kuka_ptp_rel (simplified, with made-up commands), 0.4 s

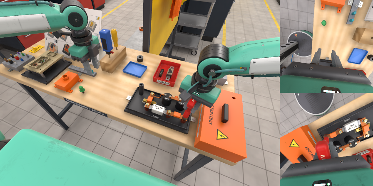R joints 116 25 -116 119 -75 66 105, 455 -60 118, 0 0 -100, 33 94 0, 22. L joints 123 68 -119 119 102 -86 -47, 482 355 170, 0 0 -100, 100 -7 0, 34. Torso joints 656. Base. Camera 128 26 542, 60 21 -77, 32 -95 0

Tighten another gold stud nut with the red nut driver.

R: PTP_REL {A1 0.50, A2 0.18, A3 0.49, A4 0.17, A5 0.32, A6 0.32, A7 -0.33}
R: GRIP(0.0)
L: PTP_REL {A1 0.02, A2 0.06, A3 0.00, A4 0.07, A5 -0.02, A6 -0.01, A7 0.02}
